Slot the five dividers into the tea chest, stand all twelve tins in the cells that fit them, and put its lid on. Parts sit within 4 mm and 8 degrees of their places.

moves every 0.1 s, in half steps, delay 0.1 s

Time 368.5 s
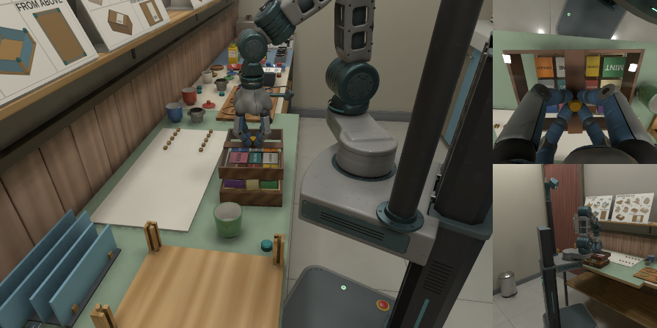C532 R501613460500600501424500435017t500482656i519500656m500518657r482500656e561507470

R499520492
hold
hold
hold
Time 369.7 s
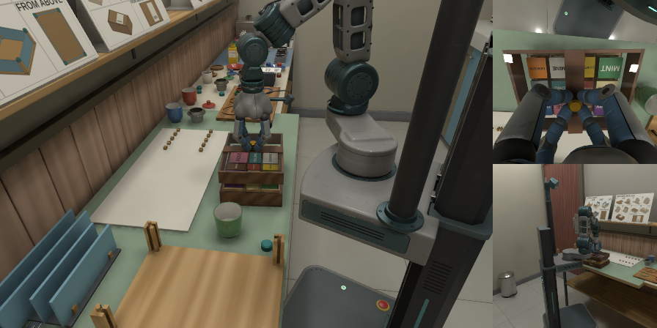C532 R501614459500600499424499435017t500482656i519500656m500518657r482500656e560507469

R502524500e491508494
R500524500
R502520500
R498516500
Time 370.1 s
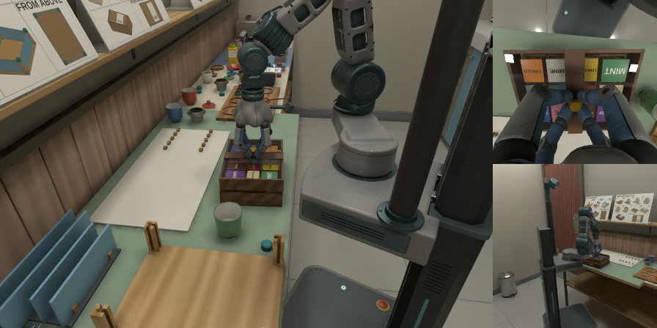C532 R502620459500600499424499435017t500482656i519500656m500518657r482500656e556508468

hold
R502500500
hold
hold
R500500500t500515492i476500486m500475484r524500485
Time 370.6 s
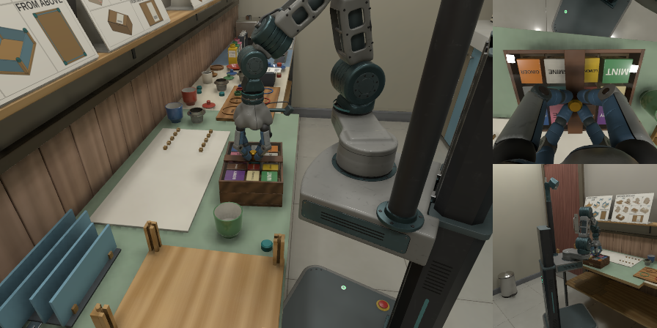C532 R501622459499600499424499435021t500480656i521500657m500520657r481500657e555509468

Rt500505498i492500496m500491496r509500496
Rt500499500i501500500m500501500r499500500
Rt500497500i503500500m500503500r497500500
Rt500496500i504500500m500504500r496500500
hold
Rr497500500
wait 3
R499478496t500488500i512500500m500513500r487500500
R496452487t500480501i520500501m500521501r479500501
